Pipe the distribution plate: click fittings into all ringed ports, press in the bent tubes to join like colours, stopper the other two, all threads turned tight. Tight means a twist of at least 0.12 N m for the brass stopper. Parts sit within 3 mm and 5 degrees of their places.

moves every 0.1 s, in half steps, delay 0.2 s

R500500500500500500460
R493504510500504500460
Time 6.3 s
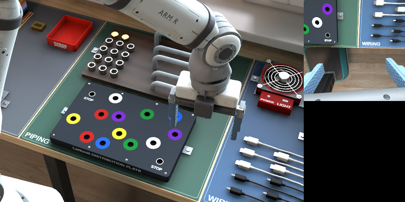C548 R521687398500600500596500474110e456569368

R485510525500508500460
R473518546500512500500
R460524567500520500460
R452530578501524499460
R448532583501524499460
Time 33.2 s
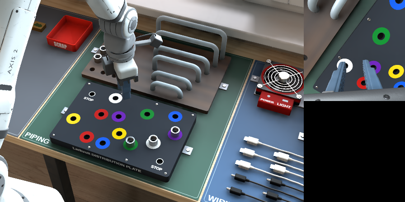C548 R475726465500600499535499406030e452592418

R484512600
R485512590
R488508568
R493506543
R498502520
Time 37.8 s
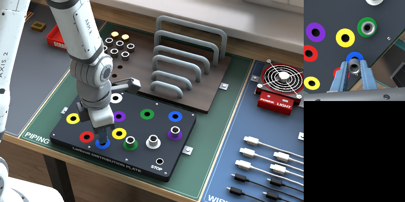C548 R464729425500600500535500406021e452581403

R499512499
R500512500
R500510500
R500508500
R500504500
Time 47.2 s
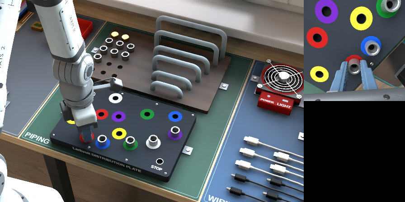C548 R454733430500600500536500407021e446584411

hold
R501518499
R501510499
R501506499
R501504499500500500510
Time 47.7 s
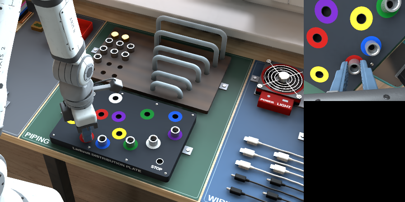C548 R454734430500600500536500407021e446584410

R501502499500500500509
hold
hold
R500500500
R499488501
R499476501
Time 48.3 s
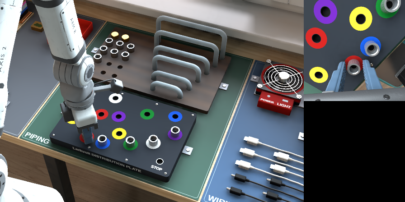C548 R454734429500600500536500407030e447584410

R500460503
R500448511
R500448538
R500458568
R500484591
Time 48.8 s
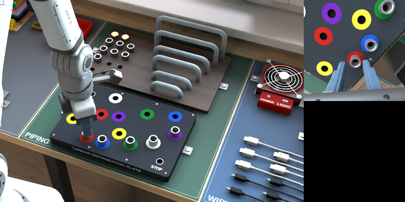C548 R454724432500600500536500407030e442577402

R500506603
R500518609
R500520612
R500520609
R500518609
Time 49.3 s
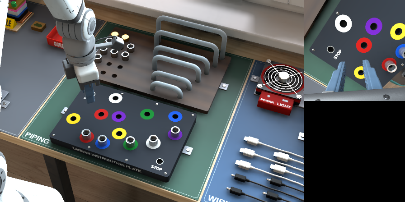C548 R454723458500600500536500407030e440585414

R500518609
R500518609
R501518605
R501516593
R500512571
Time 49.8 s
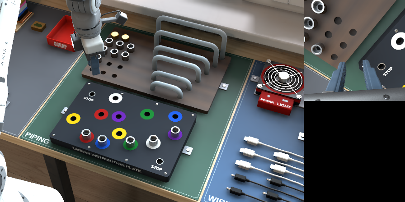C548 R454728488500600500536500407030e440601430

R499508545
R499504521
hold
hold
R501498499
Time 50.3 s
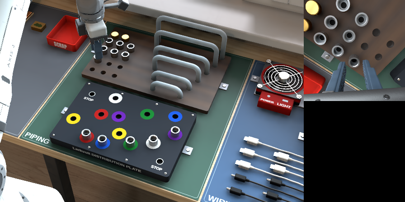C548 R453731502500600500536500407030e440608435

hold
hold
R500510500
R500520500
R500524500
R499520499
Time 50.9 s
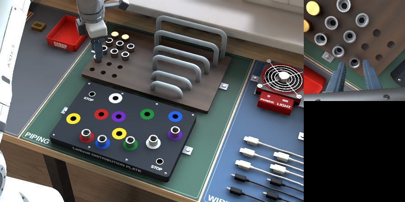C548 R454732502500600500536500407030e440609436

R500514497
R501508499
hold
hold
R500498500500500500470
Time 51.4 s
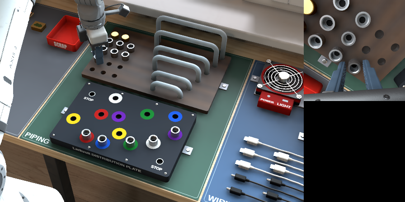C548 R454736502500600500536500407030e440611437

hold
hold
hold
hold
hold
R499498499
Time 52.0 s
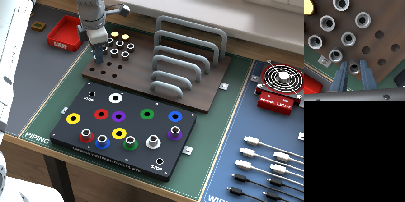C548 R454736502500600500536500407021e440611437

R499482499
R501468499
R514466485
R531476469
R552486450
R567496434
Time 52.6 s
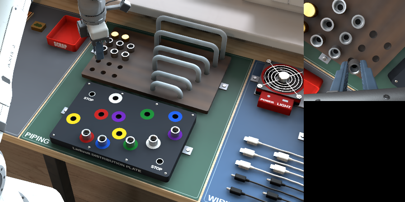C548 R457730498500600500536500407021e442606433

R574498427
R576498424
R576500424
R576500424
R576500424
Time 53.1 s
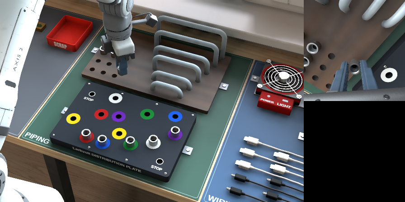C548 R477729479500600501536501407021e453599424

R576498424
R576498424
R575500425
R571500429
R566498435
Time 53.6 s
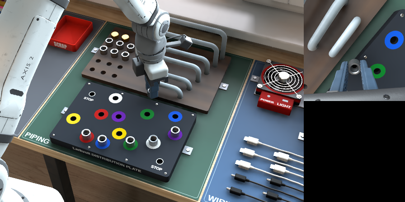C548 R498729459500600501536501407021e466595413

R549498453
R531500469
R514500485
R504500496
hold
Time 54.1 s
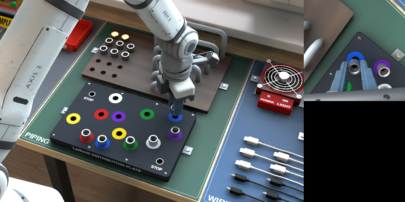C548 R509729447500600500536500407021e472595407

hold
R501504501
R501510501
R500512500
R500510500
R500508500
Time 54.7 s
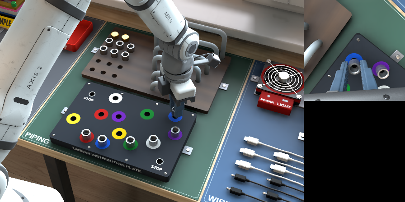C548 R509731447500600500536500407021e473596407

R500508500
hold
hold
hold
R500508500
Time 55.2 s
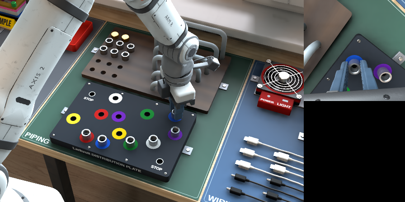C548 R509733447500600500536500407021e474597408

R500518500
R500522500
R500528500
hold
hold
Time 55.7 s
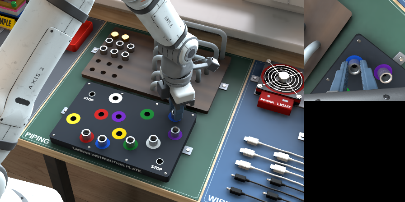C548 R509733447500600501536500407021e474598409

R500516500
R500508500
R500504500
R500502500499500501510
R500502500499500501509
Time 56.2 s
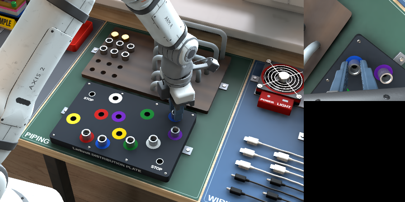C548 R509734447500600500535500407021e474598408

hold
hold
R500496500
R500488500
R500476500
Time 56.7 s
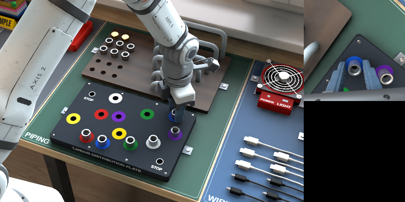C548 R509734448500600500535500407030e474598409

R495466506
R488464516
R475476539
R461492562
R452502578
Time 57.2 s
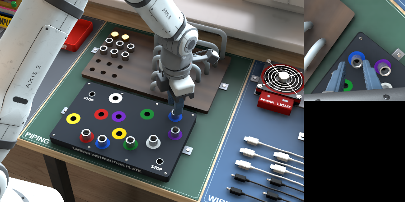C548 R508727450500600500535500406030e470594408

R448504583
R446506584
R446506584
R446506584
R446506584
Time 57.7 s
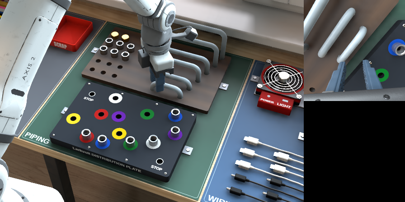C548 R494727472500600499536499407030e461599420

R446506584
R448506583
R452504578
R457504569
R468508549
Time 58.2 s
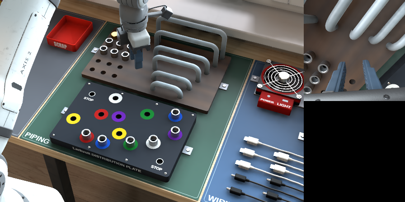C548 R479729494500600499536499407030e453608431

R481510529
R491506513
hold
hold
R501498499
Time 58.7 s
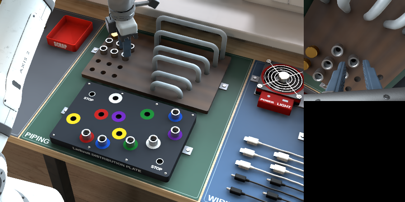C548 R473731504500600499536500407030e450613435

hold
hold
R501510501
R500520503
R500524503
R500520500
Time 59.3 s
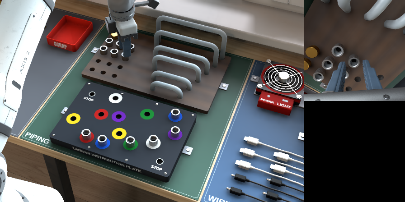C548 R473732504500600500536500407030e451615436

R500514497
R500506500
hold
R500500500
R500500500500500500470
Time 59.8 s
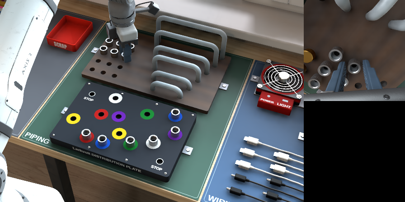C548 R473736504500600500536500407030e451617437

hold
hold
hold
hold
hold
R500496500
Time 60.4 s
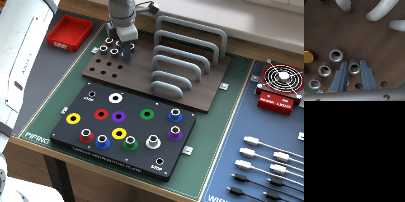C548 R473736504500600500536500407021e451617437

R500482500
R500468494
R499466480
R500476462
R500488435
R501494414
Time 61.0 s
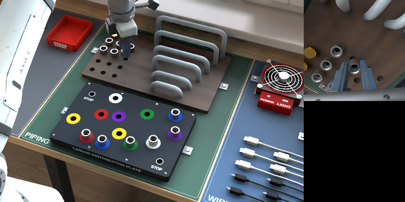C548 R473730502500600500536500407021e451610433

R501496402
R501498400
R501500400
R501500400
R501500400
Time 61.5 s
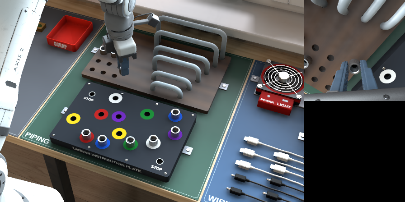C548 R474729477500600500536500407021e452596422

R501498400
R501498400
R499498401
R499500407
R500500418
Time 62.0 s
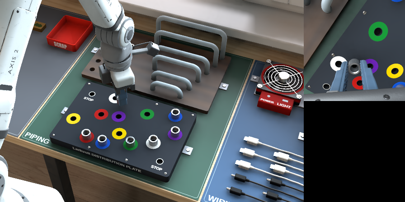C548 R474729450500600500535500407021e454587410

R501500441
R500500462
R499500480
hold
hold
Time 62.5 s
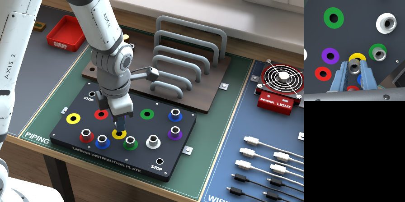C548 R474729433500600500535500407021e456583404

hold
R500504500
R500510500
R500512500
R500510500
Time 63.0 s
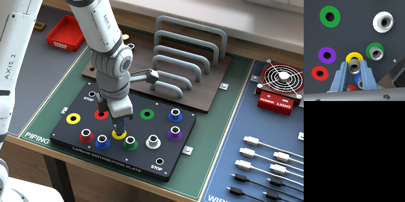C548 R474730433500600500535500407021e456584405

R501508499
R501508499
R500504500
hold
hold
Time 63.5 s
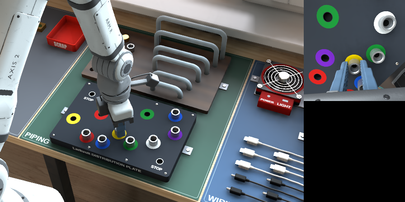C548 R474733433500600500535500406021e458586407

hold
R500510500
R500518500
R500522500
R500526500
R500528500500500500500
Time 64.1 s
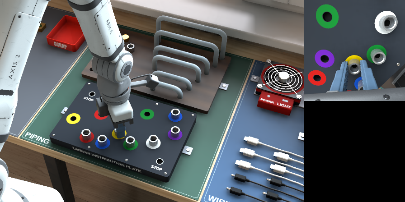C548 R474733433500600500535500406021e458586408

R500524500
R500516500
R500508500
R500504500
R500502500500500500510
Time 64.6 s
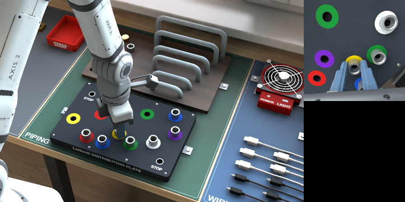C548 R474734433500600500535500406021e458587407

R500502500500500500509
hold
hold
R500496500
R499486499
R500476500
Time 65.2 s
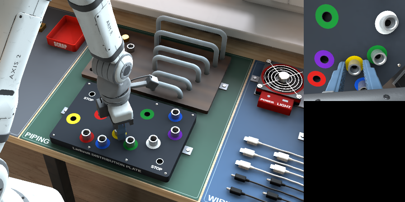C548 R474734433500600500535500406030e458587407

R499464504
R499454513
R496456537
R492468561
R490488584
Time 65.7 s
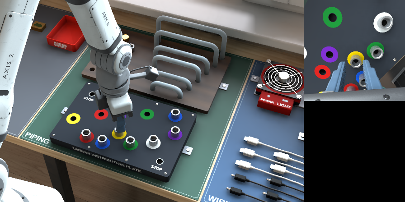C548 R474725435500600500535500406030e453581402

R491502595
R489510599
R488510601
R489510599
R489510599
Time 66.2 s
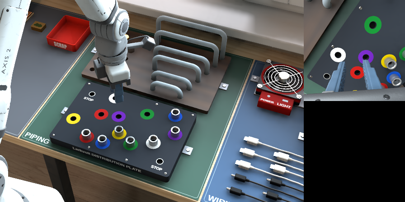C548 R471723459500600500535500406030e449588414

R489510599
R487510600
R488510598
R488510598
R491510592
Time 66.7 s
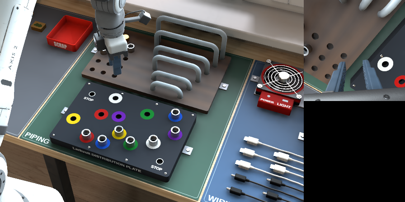C548 R468726486500600499535499406030e447600427

R492510582
R494514557
R497516530
R499510510
R500504503
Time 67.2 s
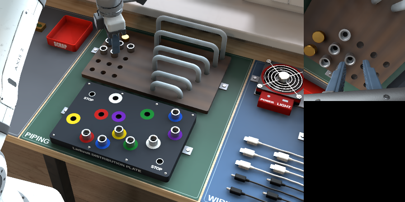C548 R465730507500600499535499406030e446613437

hold
hold
R500508497
R499520499
R500524500
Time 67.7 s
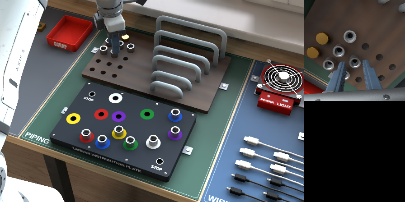C548 R465731507500600500535500406030e446614437

R500520500
R501514499
hold
R500502500
R499500499500500500470
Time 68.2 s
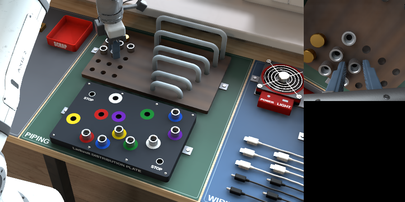C548 R465736507500600500535500406030e446617439

hold
R500500500
hold
R500496500
R500482500
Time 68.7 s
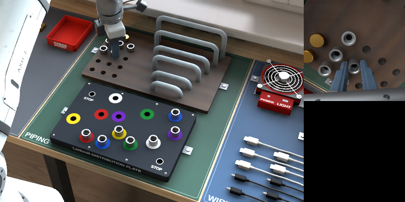C548 R465736507500600500535500406021e446617439

R498468496
R494466480
R486476459
R476486432
R470494409
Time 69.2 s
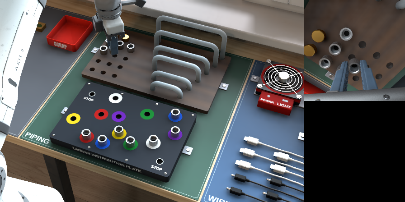C548 R464730503500600500535500406021e445610435

R465498399
R465498397
R465498397
R465498397
R464500398
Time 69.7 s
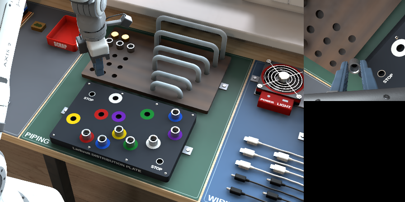C548 R455729477500600500535500406021e441594424

R464500398
R467500404
R470498412
R476498434
R486500459
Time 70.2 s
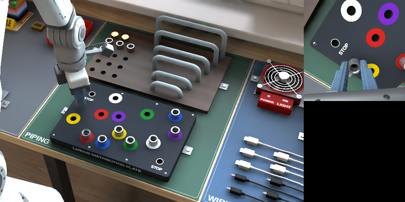C548 R446729450500600500535500406021e437584414

R494500480
hold
hold
hold
R500506500
R499510499
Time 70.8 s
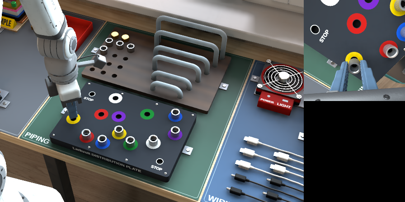C548 R444729444500600500535500406021e436583412

R499512499
R500512500
R500510500
R500506500
R500504500
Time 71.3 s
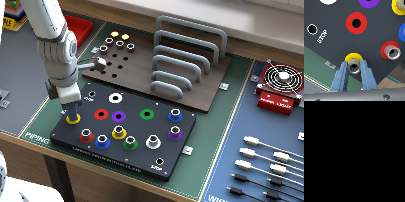C548 R444732444500600500535500406021e437585415

hold
hold
hold
R500508500
R500518500
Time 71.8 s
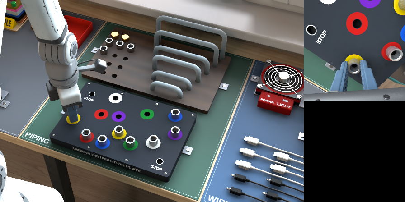C548 R444733444500600500535500406021e437585415

R500522500
R500528500
hold
hold
R500518500
